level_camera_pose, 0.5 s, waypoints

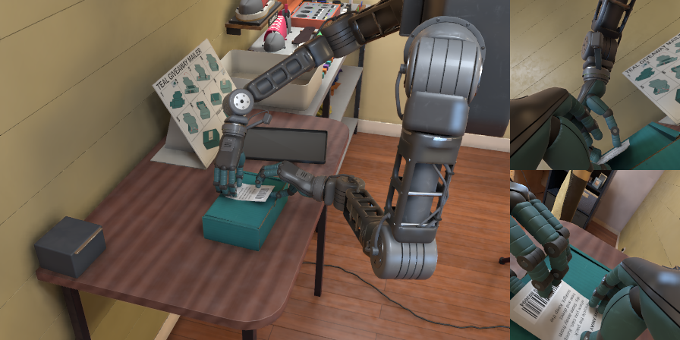R -64 816 1199, 7 100 -4, -36 -1 -93, 32, tips 14 24 124, 21 71 126, 4 70 124, -13 72 122. L 19 800 1180, -73 62 29, 57 79 -24, 32, tips 15 -20 124, 21 -67 126, 4 -67 125, -12 -67 121. Base. Camera 1741, -1 54 84, 100 2 0
R484704550507600496464499407032t500500500i500500500m500500500r500500500 L505700545427562529557579476032t500500500i500500500m500500500r500500500 B500500500

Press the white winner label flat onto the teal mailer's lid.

R485706550508600496464499407037t498499501i500501500m499509504 L515696537427562529557578476057t500512500i500481500m500481500r500482500
